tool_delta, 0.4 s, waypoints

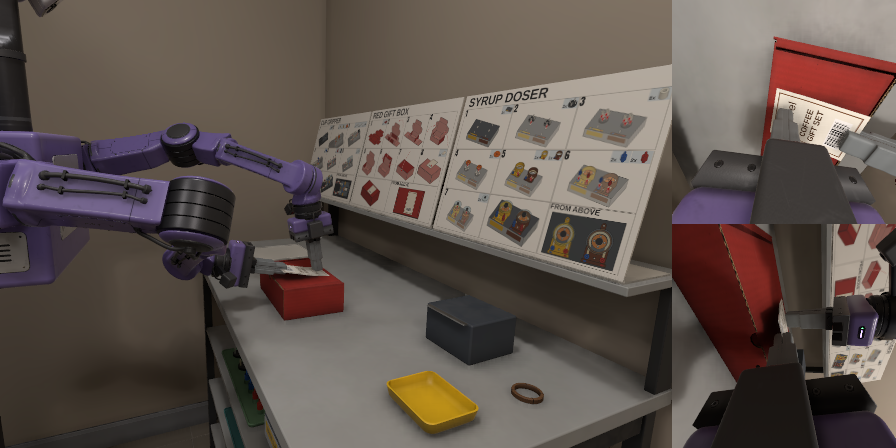R -126 273 913, 90 21 39, 19 -98 8, 0. L -42 274 947, 16 99 6, -90 17 -39, 0. Base. Camera 1225, 0 18 98, 100 -2 0

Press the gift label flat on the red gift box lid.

R501500499500499500499 L500502510500500500501 B500500500
